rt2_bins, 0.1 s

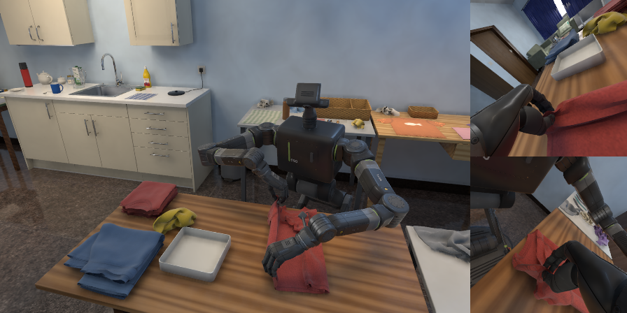R 342 0 105, 0 0 -100, -44 90 0, 1, tips 17 42 122, 21 58 125, 4 58 125, -12 53 121, -27 55 109. L 664 159 58, 21 -20 -96, -69 67 -29, 0, tips 15 -42 123, 20 -57 125, 5 -57 125, -13 -51 122, -27 -53 109. Base. Camera 1368 534 843, -73 -54 -42, -59 81 -2

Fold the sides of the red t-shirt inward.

0 127 129 129 128 128 129 255 128 128 128 128 128 128 128 128 128 128 128 128 128 128 128 128 129 128 128 128 128 255 128 128 128 128 128 128 128 128 128 128 128 128 128 128 128 128 128 128
